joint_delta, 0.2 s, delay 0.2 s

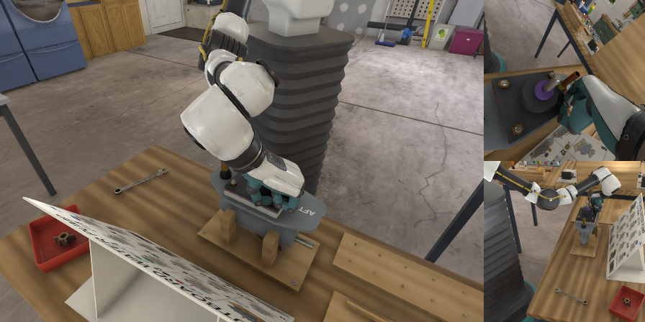R joints 36 34 64 65 -97 -77, 502 -411 190, -1 0 -100, 36 93 0, 1, tips 18 35 106, 18 59 107, 6 43 72, -10 40 64, -21 39 57. Torso joints 450. Base. Camera 781 -631 562, -70 38 -61, 47 88 1

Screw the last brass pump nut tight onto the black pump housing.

R338547714464700877499t500502499i500498499m500500500r500500499l500500500 B500500500
